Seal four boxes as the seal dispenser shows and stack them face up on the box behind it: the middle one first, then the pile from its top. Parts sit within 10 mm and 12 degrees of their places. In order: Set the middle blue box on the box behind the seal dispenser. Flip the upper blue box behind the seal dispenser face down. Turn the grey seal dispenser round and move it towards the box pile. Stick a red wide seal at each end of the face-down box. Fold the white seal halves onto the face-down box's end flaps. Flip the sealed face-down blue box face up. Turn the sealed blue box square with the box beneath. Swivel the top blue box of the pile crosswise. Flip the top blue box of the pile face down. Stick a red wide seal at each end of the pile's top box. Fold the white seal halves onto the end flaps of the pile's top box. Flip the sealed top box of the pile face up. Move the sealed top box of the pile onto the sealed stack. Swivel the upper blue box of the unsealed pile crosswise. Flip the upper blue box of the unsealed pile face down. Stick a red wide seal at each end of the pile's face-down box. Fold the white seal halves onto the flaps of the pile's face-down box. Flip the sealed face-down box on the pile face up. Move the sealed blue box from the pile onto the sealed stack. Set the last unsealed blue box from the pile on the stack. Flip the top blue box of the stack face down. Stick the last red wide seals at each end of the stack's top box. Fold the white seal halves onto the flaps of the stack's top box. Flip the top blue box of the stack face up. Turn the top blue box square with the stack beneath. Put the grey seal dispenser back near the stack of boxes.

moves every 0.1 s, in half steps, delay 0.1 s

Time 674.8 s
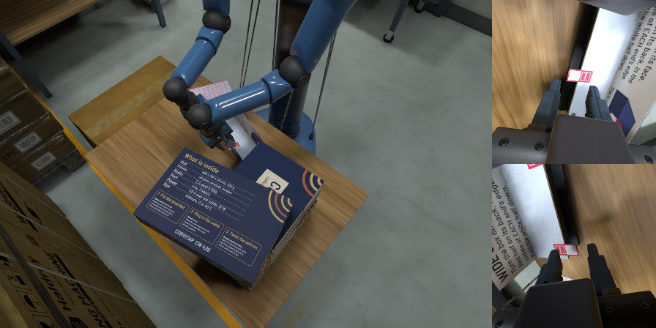C560 R456739435535592519421540454036e464676498 L474737408532592522578462550036e526670430

R506506512502496501500 L505516506502508494500
hold
hold
hold
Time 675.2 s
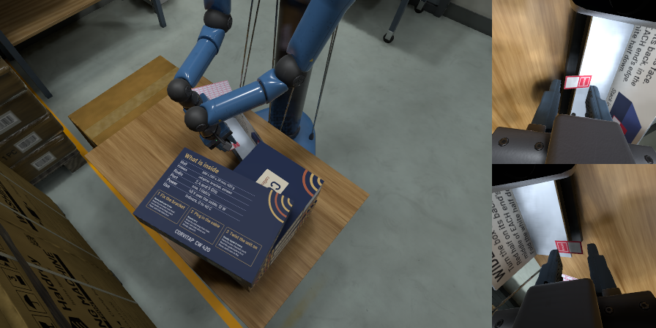C560 R457739437534592520421540453036e465676499 L474739409535591521579459546036e525670430

hold
R507512505505502493500 L505512503502500494500
R512524508508502488500 L512524508504500491500
R512526508508500488500 L512528508507500490500
R510524507507500490500 L510524507507500490500
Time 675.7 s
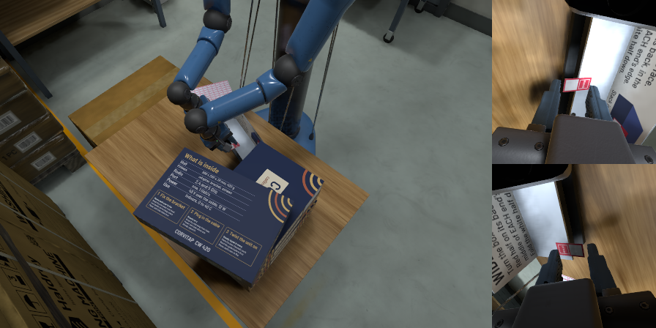C560 R459743438540589524423546455036e464676497 L476743410539589523576454546036e522669428

R507516505505500493500 L507514505505500493500
R507504505 L505506503
R509488504 L507488505
R512476508 L512476508
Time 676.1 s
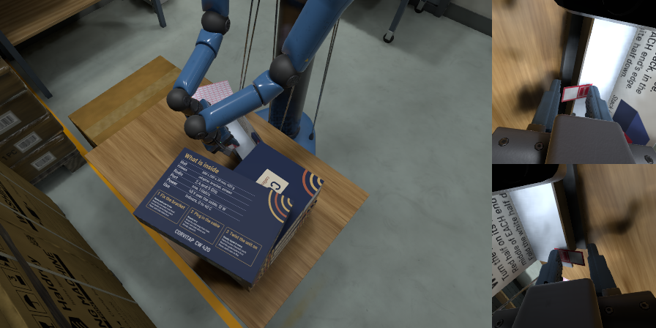C560 R460745439543586526425550456036e464676496 L477745410543587526575450544036e521668428

R503486502 L505486503
R495504497 L495504497
hold
hold
